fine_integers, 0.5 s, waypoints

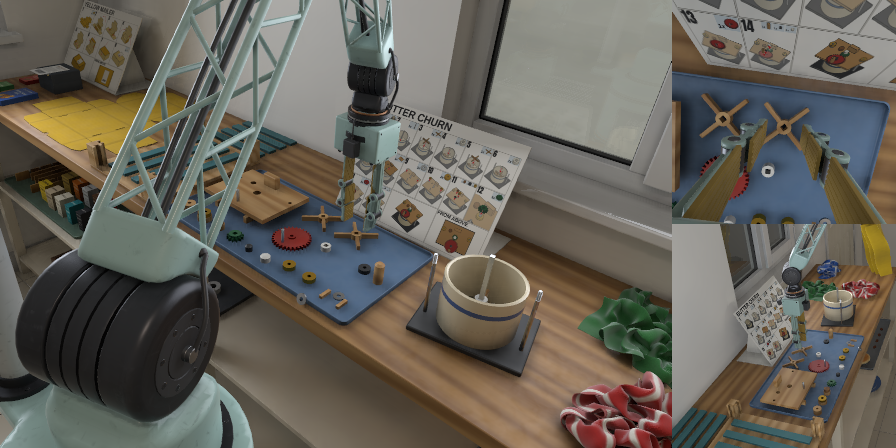R 736 238 69, 0 0 -100, 0 -100 0, 55. Base. Camera -148 -395 716, 67 53 -53, 65 -76 7
73628,23849,6851,31402,-74,-16,5452,0,0,0

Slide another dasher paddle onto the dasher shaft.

73625,23845,3151,31403,-80,-25,5450,-3,-7,0
